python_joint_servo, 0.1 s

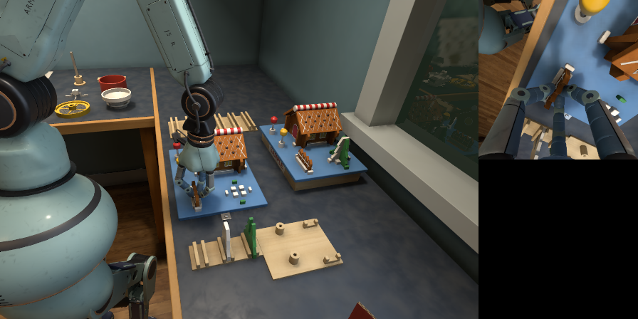R joints 79 25 131 18 28 -29, 32 -339 40, -3 8 -100, 39 -92 -9, 4, tips 0 -13 146, 5 5 145, -6 6 144. Torso joints 240. Base. Camera -493 -479 532, 81 6 -58, 11 -99 5
arm.servo_j([1.376, 0.441, 2.293, 0.321, 0.482, -0.501])
arm.gripper.move(0.004)
arm.move_thumb(0.000, -0.013, 0.146)
arm.move_index(0.005, 0.005, 0.145)
arm.move_middle(-0.006, 0.006, 0.144)
torso.move(0.240)
base.move(0.000, 0.000, 0.000)

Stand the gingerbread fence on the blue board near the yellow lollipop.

arm.servo_j([1.376, 0.444, 2.293, 0.324, 0.479, -0.504])
arm.gripper.move(0.007)
arm.move_thumb(0.000, -0.019, 0.145)
arm.move_index(0.014, 0.008, 0.145)
arm.move_middle(-0.015, 0.009, 0.145)
